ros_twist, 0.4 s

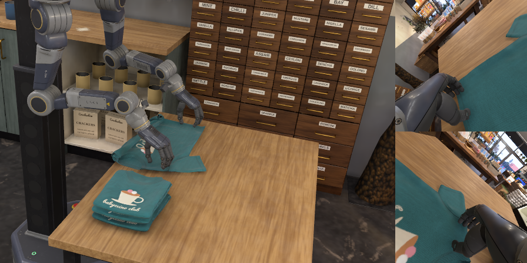R 444 -163 824, 1 0 -100, 100 2 1, 42, tips 15 18 124, 21 75 126, 4 75 126, -13 76 122, -27 77 110. L 450 188 823, 1 0 -100, -100 -1 -1, 42, tips 15 -19 124, 21 -75 125, 4 -76 125, -13 -76 122, -27 -77 110. Base. Camera 884 -1492 1642, -20 87 -44, 96 27 9

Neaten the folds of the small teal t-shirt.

right_twist: {linear: {x: 0.003, y: 0.000, z: -0.008}, angular: {x: 0.00, y: 0.00, z: 0.00}}
right_gripper: {position: 0.042}
right_thumb: {thumb_x: 0.000, thumb_y: 0.000, thumb_z: 0.000}
right_index: {index_x: 0.000, index_y: 0.000, index_z: 0.000}
right_middle: {middle_x: 0.000, middle_y: 0.000, middle_z: 0.000}
right_ring: {ring_x: 0.000, ring_y: 0.000, ring_z: 0.000}
right_little: {little_x: 0.000, little_y: 0.000, little_z: 0.000}
left_twist: {linear: {x: 0.001, y: 0.000, z: -0.008}, angular: {x: 0.00, y: 0.00, z: 0.00}}
left_gripper: {position: 0.041}
left_thumb: {thumb_x: 0.000, thumb_y: 0.000, thumb_z: 0.000}
left_index: {index_x: 0.000, index_y: 0.000, index_z: 0.000}
left_middle: {middle_x: 0.000, middle_y: 0.000, middle_z: 0.000}
left_ring: {ring_x: 0.000, ring_y: 0.000, ring_z: 0.000}
left_little: {little_x: 0.000, little_y: 0.000, little_z: 0.000}
cmd_vel: {linear: {x: 0.000, y: 0.000}, angular: {z: 0.000}}
